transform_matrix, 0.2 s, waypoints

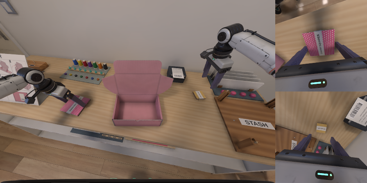R 585 -417 139, 1 -21 -98, 100 5 0, 86. L 507 395 27, 18 -12 -98, 29 96 -7, 128. Base. Head 0 49. Camera 148 0 540, 66 0 -75, 0 -100 0
right matrix: -0.052 0.999 0.009 0.585 0.977 0.053 -0.206 -0.417 -0.207 -0.002 -0.978 0.139; gripper: 0.086
left matrix: -0.941 0.286 0.179 0.507 0.267 0.956 -0.125 0.395 -0.207 -0.070 -0.976 0.027; gripper: 0.128
base: 0.000 0.000 0.000
head: 0.001 0.851

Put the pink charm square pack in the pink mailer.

right matrix: -0.052 0.999 0.009 0.584 0.977 0.053 -0.207 -0.417 -0.207 -0.002 -0.978 0.139
left matrix: -0.936 0.287 0.202 0.504 0.281 0.958 -0.063 0.386 -0.211 -0.002 -0.977 0.019
base: 0.000 0.000 0.001
head: -0.001 0.850
